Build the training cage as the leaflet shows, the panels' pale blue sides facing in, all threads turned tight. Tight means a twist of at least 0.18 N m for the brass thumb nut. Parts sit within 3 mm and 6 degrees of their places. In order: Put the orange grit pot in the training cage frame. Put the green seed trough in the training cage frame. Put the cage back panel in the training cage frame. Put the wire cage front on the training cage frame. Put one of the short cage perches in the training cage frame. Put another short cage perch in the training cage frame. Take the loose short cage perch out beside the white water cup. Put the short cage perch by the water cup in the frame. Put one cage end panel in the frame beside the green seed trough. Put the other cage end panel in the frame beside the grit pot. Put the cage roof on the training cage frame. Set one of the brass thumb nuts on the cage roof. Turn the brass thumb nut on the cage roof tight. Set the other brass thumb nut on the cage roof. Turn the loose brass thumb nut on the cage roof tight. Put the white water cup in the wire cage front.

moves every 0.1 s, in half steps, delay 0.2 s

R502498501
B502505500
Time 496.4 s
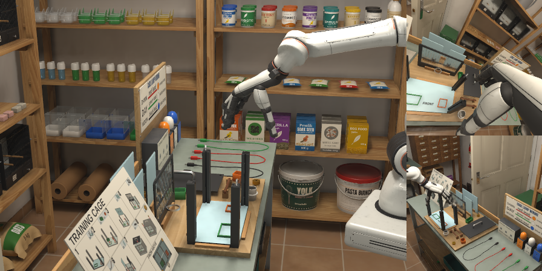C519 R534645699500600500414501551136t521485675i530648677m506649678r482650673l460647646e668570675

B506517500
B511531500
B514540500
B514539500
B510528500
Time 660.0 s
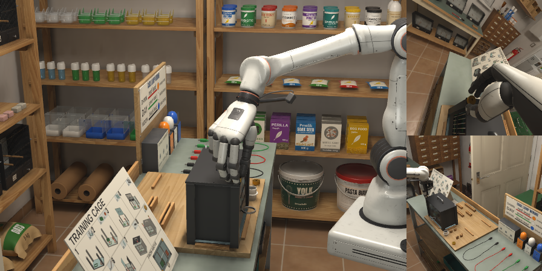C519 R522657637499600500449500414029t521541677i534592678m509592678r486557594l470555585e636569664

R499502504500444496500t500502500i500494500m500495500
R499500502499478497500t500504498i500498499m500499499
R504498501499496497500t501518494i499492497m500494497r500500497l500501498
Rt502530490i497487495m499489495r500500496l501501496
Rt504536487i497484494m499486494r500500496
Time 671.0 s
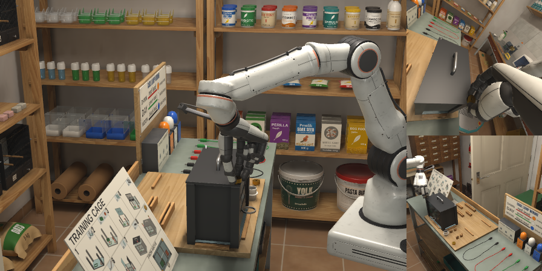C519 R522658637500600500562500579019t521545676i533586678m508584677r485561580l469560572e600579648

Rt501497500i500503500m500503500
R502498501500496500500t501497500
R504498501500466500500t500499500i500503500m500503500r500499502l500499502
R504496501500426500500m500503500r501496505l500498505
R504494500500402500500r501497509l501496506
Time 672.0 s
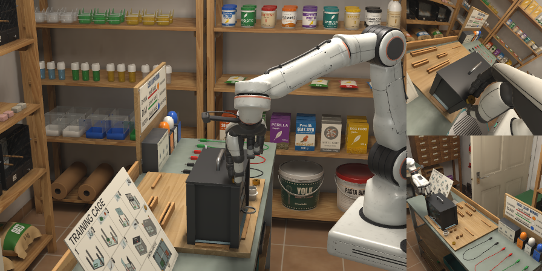C519 R522658638501600500484500599029t521541676i533592678m509591678r486558589l469556581e620571655

R504496501499404504500r500500503l501499502
R504496501499408504500r500499502
R503498503499418504500
R503498503497432503500
R503496503497444503500
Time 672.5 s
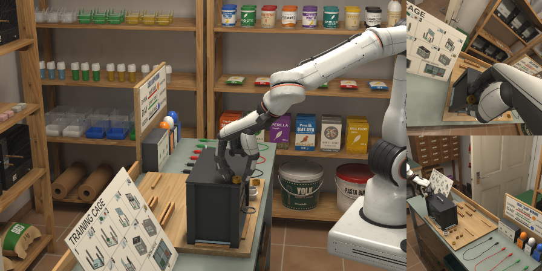C519 R522658637502600501411502546029t521541676i533592678m509592678r486557593l470556584e645569668

R503496503499450504500
R501498503499454502500
R501498503497458501500
R500498504497460501500
R500498504497460501500
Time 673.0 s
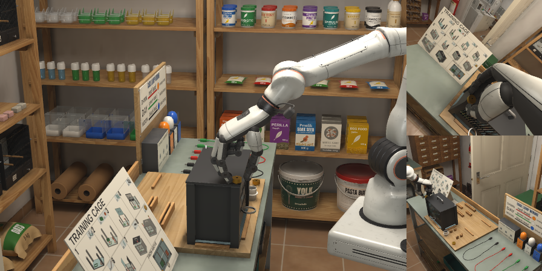C519 R523658637501600501400501493029t521541676i533592678m509592678r486557594l470555585e653570668

R501498503497460501500
R501498503498458499500
R501500503498456499500
R499500502498452499500
R499498502498446499500
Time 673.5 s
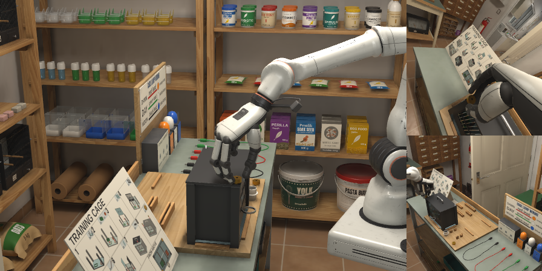C519 R523657637500600501411501455029t521541676i533592678m509592678r486557594l470555585e650570665

R501498503498440499500
R501500503498434499500
R501502503498426499500t500499501i500499500m500499500
R499504502499422497500t500504501i500495500m500495500
R500504504499416497500t500505500m500495500
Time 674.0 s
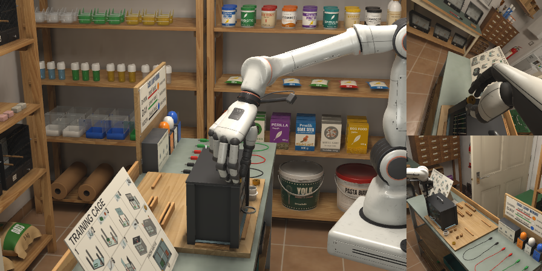C519 R523657637499600501447500415029t521541676i533592678m509592678r486557594l470555585e637569664

R500504504500436496500t500506500i500494500m500494500
R501502503500472496500t500502499i500499499m500499499
Rt502517495i499493498m499493497r500500498l500500498
Rt503531489i498487495m499488494r500500496l501500496
Rt504538484i497482493m499484492r500500496
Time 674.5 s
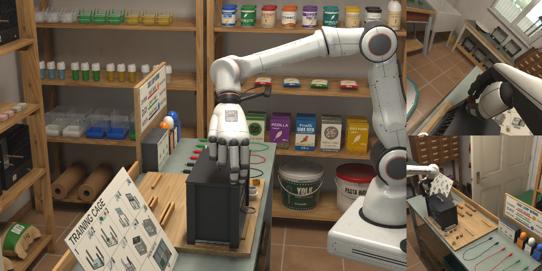C519 R522658638499600500503500400021t521544677i533587678m509587678r486557594l470555585e617571665

R503498499500506500500t504537485r500500496l501501496
R503498499500516500500m499484493r500500496l501501496
R504498500500540500500t504537485r500500496
R503498499500568500500t504536486i498483494r499501496l500501497
R503498499499582502500t504535487m499485494r499501496l500501497
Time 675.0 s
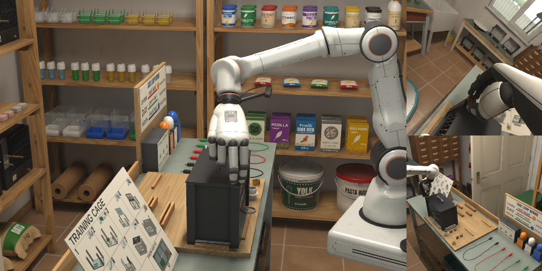C519 R522658638500600500497500400017t521547676i533585677m509586677r486557587l471556579e618571665

R503498499499580502500t504534487i497485495r500501496l500501497
R503498499501574503500t504532488i497486495m500486494r500501497l500501497
R503498499500566504500t504531489m500487495r500502498
R503498499500560504500t504529490i498486496l500501499
R503498499501552503500i498487496m499488495r499502499l500501499
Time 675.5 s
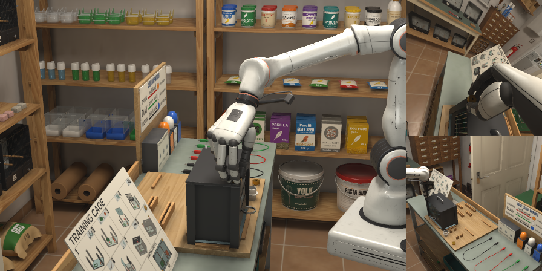C519 R522658638502600500435501424017t521547676i533585677m508586677r486558581l470558574e639569664

R503498499502550501500t504528490r499502499
R502498501501546503500t504527491i497488496r499502499
R502498501501544503500t504526491m500489495
R502498501502542501500t504525492
R502498501502542501500i498488496
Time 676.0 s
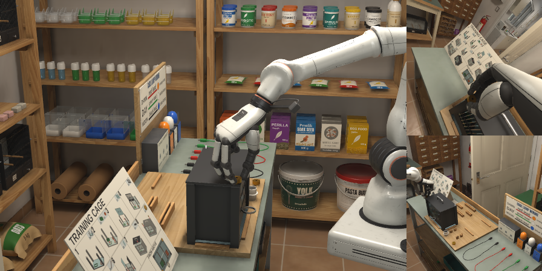C519 R523658638501600499406501465017t521547676i534585678m509586677r486561580l469559572e651570666

R502498501502542501500
R502498501500544500500t504525491
R502498501500548500500
R502498501503554499500
R500498500503564499500t504526491i498487495m499488495
